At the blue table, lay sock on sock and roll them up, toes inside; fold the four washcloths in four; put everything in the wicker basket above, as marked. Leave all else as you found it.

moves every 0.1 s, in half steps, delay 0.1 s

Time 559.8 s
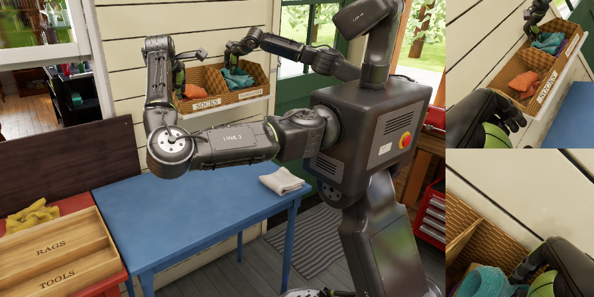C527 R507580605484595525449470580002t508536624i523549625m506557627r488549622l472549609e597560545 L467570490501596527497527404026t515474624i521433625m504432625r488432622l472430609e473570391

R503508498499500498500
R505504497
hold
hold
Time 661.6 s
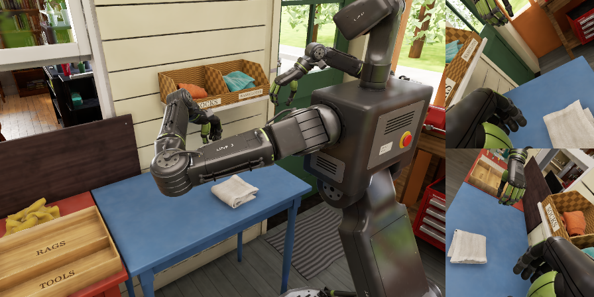C527 R557599542490599500403490480031t515523624i521570625m504570625r488570621l473572609e656579556 L489618497507599509437511423028t515475624i521432625m504431625r488431622l472429609e471591404

R456548461505486497500 L467464481505494497500
R458548460503486498500 L469464482505494497500
R459550462502486496500 L470464483504494495500
R457550463503488498500e448516500 L471464485506494494500
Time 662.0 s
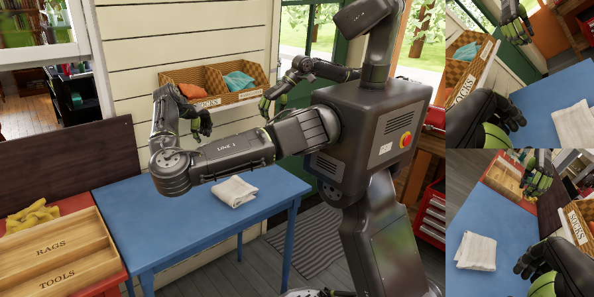C527 R547610534493600501405494469031t515523624i521570625m504570625r488570621l473572609e645583558 L482610493510599513441516421028t515475624i521432625m504431625r488431622l472429609e471587399

R459550465503488498500 L474464486507494496500
R459548462503486498500 L477462486505494497500
R457550463504486495500 L480460487505494497500
R459548465504486495500 L482462490505494497500
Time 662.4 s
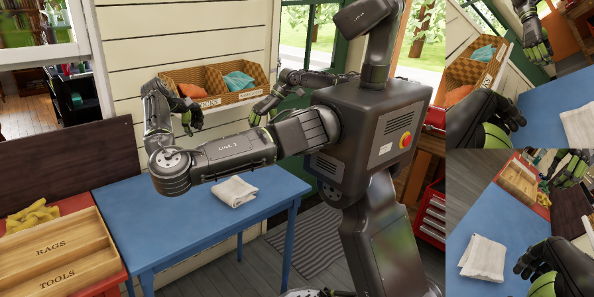C527 R535623525497600503409498458031t515523624i521570625m504570625r488570621l473572609e629588557 L475601490513597518446522419028t515475624i521432625m504431625r488431622l472429609e472584396

R459548465503486498500 L483462492505494497500
R457548463503488498500 L486460492505494497500
R457546463505490497500 L487458491505494497500
R457548463505492497500 L487456491505494497500
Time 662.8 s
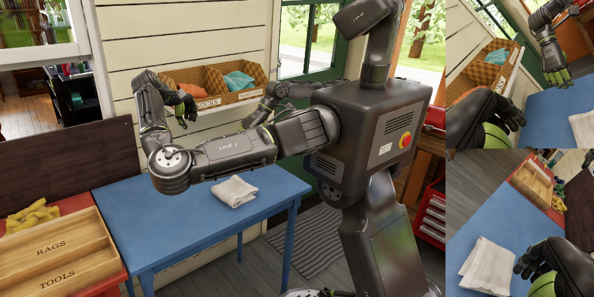C527 R525634517499600506413503450031t515523624i521570625m504570625r488570621l473572609e616593553 L471593489514596523450527417028t515475624i521432625m504431625r488431622l472429609e472582395

R459548465505492497500 L488456493505494497500
R459546465504492500500 L488456493506494498500
R459546465504490500500e446514471 L490456495506494498500
R461546468505492497500 L492458495505494497500
